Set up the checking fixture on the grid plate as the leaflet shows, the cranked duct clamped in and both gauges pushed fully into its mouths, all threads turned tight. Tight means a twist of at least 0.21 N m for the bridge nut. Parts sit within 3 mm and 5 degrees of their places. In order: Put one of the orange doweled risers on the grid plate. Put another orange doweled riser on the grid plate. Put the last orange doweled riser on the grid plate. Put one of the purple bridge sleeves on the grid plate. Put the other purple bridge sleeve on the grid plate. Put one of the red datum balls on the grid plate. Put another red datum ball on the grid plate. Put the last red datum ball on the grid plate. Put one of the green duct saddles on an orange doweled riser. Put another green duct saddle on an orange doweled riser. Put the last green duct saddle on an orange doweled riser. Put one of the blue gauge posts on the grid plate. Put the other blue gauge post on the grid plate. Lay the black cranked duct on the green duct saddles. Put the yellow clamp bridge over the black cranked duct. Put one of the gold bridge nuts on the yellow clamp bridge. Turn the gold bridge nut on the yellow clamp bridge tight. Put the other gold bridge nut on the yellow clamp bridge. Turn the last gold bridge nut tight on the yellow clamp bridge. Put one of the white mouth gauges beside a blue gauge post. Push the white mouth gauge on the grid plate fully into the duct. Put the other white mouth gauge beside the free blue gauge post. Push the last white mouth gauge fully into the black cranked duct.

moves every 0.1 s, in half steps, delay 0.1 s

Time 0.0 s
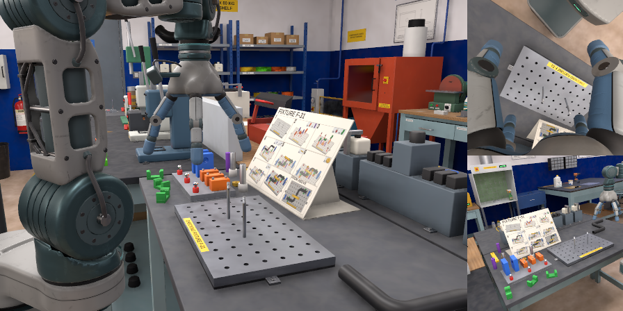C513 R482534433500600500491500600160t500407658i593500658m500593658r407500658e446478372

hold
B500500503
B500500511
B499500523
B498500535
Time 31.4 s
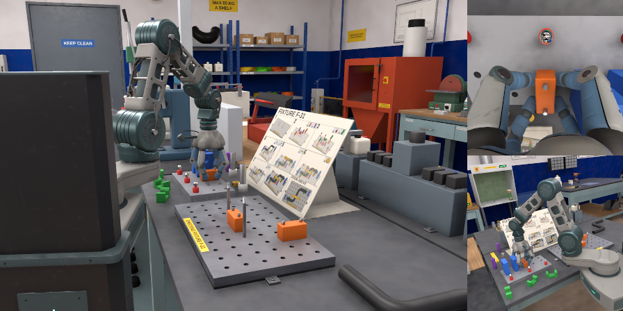C513 R476588578500600500541500591039t500472656i530500657m500529657r471500656e445477532

Re471504517
Re474506516
Re475506514
Re475508514
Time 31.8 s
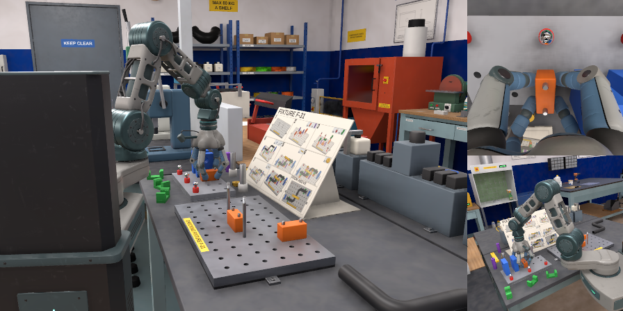C513 R476588578500600500541500591039t500472656i530500657m500529657r471500656e439478535

R498500499e475508514
Re478510511
Re479512510
Re477514508
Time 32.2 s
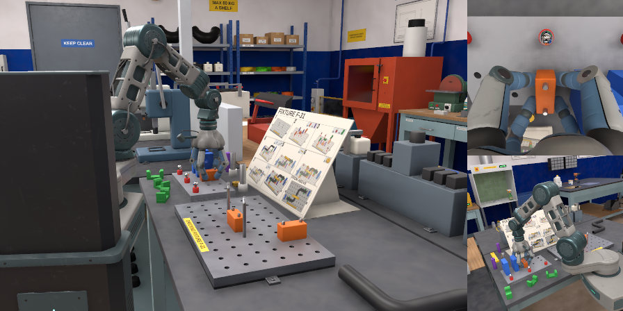C513 R476588578500600500541500591039t500472656i530500657m500529657r471500656e435479538

R500488500
R500466500
R500450486
R501444464
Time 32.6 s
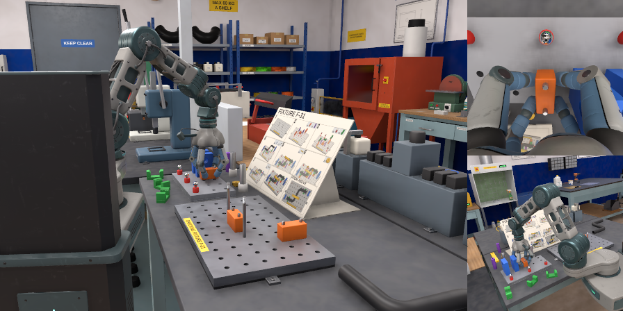C513 R476585578500600500541500591039t500472656i530500657m500529657r471500656e431480538

R501452432
R502468399
R502482372499502502500
R501490359
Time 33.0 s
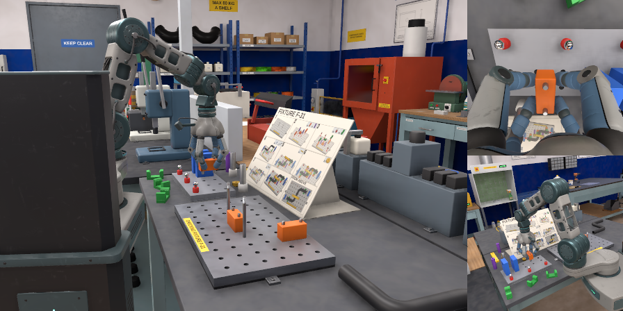C513 R477575564500600500541500591039t500472656i530500657m500529657r471500656e424475528

R500494356499502502500
R500494356
R503494356497502500500i478499490m501479490r520499491
R503494356497504500500i478499490m501479490r520499491
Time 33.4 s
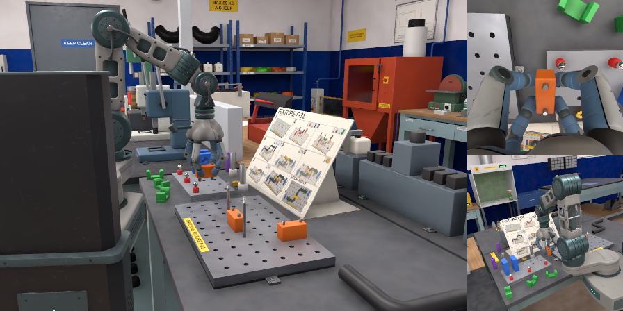C513 R477574534500600501542499591039t500472656i530500657m500529657r471500656e416473518

R502498357i478499490m501479490r520499491
R501502362i478499490m501479490r520499491
R501514379i478499490m501479490r520499491
R501530403i478499490m501479490r520499491
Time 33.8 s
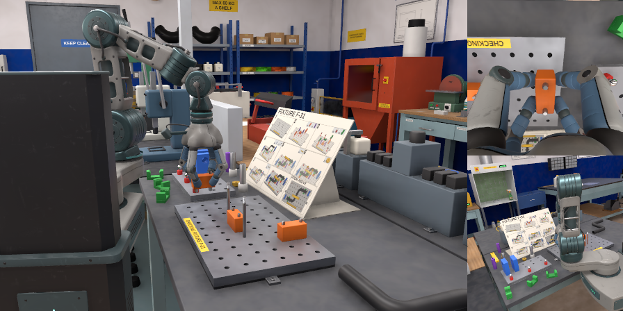C513 R477573505500600500543500590039t500472656i530500657m500529657r471500656e416473518

R501540435500502500500i478499490m501479490r520499491e547500479
R500544468i478499490m501479490r520499491e536502476
R500534490i478499490m501479490r520499491e521504483
R503518500497500500500i478499490m502479490r520499491
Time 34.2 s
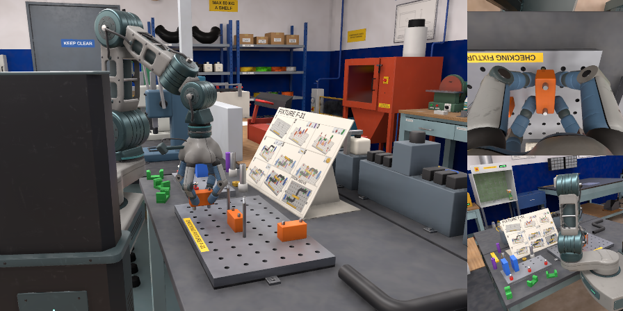C513 R477580490500600501544499590038t500472656i530500657m500529657r471500656e425473514

Ri478499490m502479490r520499491
Ri478499490m502479490r520499491
Ri478499490m502479490r520499491
R503500500i478499490m502479490r520499491
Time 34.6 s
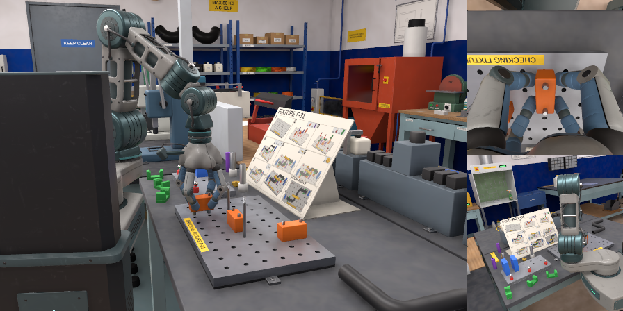C513 R477583490500600500544500590038t500472656i530500657m500529657r471500656e426473514

R503500500500498500500i478499490m502479490r520499491
R502502497i478499490m502479490r520499491
R502504497i478499490m502479490r520499491
R501508498i478499490m502479490r520499491
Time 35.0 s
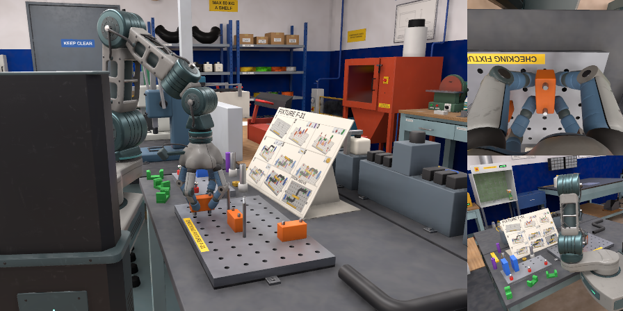C513 R478583490500600500543500590038t500472656i530500657m500529657r471500656e426473513

R500510500i478498490m502479490r520498491
R500510500i478498490m502479490r520498491
R500510500i478498490m502479490r520498491
R500510500i478498490m502479490r520498491
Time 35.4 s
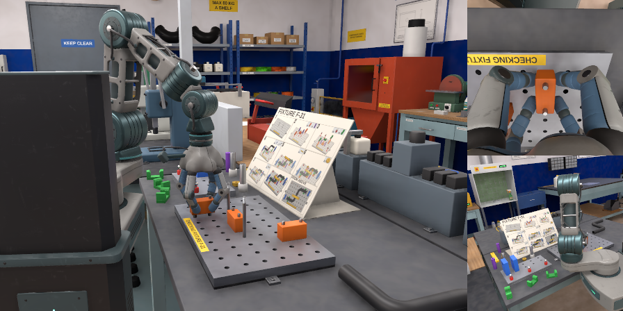C513 R478585490500600500543500590038t500472656i530500657m500529657r471500656e428473513

R500510500i478498490m502479490r520498491
R500510500i478498490m502479490r520498491
Ri478498490m502479490r520498491
Ri478498490m502479490r520498491
